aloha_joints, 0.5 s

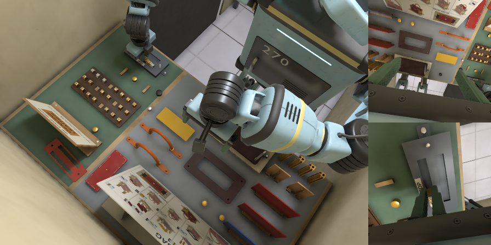R joints 56 95 -83 121 76 -61 120, 226 -480 48, -10 1 -100, -99 2 10, 10. L joints 117 -2 -81 65 -78 104 -110, 459 -60 399, 0 0 -100, 0 -100 0, 110. Torso joints 506. Base. Camera 729 6 1115, -33 -16 -93, -62 78 9
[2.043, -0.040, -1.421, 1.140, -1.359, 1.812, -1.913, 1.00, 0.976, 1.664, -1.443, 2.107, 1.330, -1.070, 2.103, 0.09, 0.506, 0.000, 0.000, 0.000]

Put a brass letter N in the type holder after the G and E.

[2.043, -0.039, -1.421, 1.141, -1.359, 1.812, -1.913, 1.00, 0.964, 1.660, -1.454, 2.106, 1.302, -1.032, 2.117, 0.00, 0.506, 0.000, 0.000, 0.000]
